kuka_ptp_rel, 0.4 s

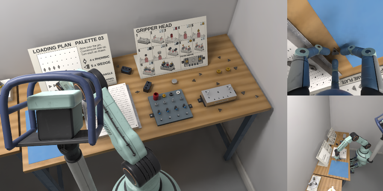R joints -23 40 95 -5 39 1, 478 214 10, 0 0 -100, 90 43 0, 30, tips 0 -23 133, 19 12 133, -20 11 132. Torso joints 283. Base. Camera -429 115 1409, 53 -17 -83, -31 -95 -1

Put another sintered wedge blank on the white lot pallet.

PTP_REL {A1 0.22, A2 1.00, A3 -0.13, A4 -0.05, A5 -0.84, A6 0.37}
GRIP(19.4)
SET_thumb({thumb_x 0.0, thumb_y 4.9, thumb_z 0.0})
SET_index({index_x -5.7, index_y -3.5, index_z -0.2})
SET_middle({middle_x 4.1, middle_y -2.0, middle_z 1.1})
